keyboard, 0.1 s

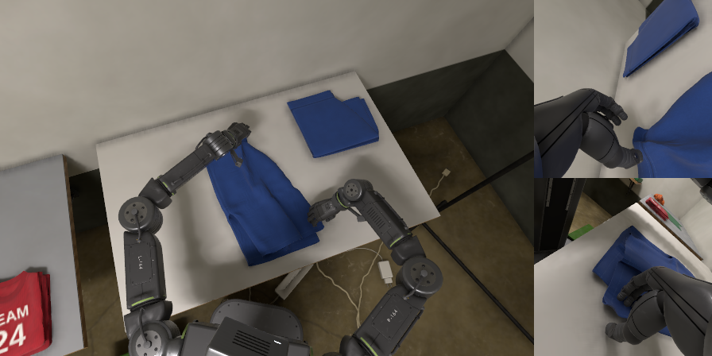R 199 1066 298, 2 100 -7, -96 0 -27, 33, tips 13 16 104, 18 62 105, 4 62 105, -11 63 102, -23 64 91. L -85 983 572, -8 97 24, -61 14 -78, 44, tips 12 -11 105, 17 -68 105, 4 -68 105, -10 -68 102, -23 -69 92. Base. Camera 1080, 1 92 40, 100 -1 0

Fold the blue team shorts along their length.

R> x5 thumb 0 3 0 index 0 -2 0 middle 0 -2 0 ring 0 -3 0 little 0 -3 0
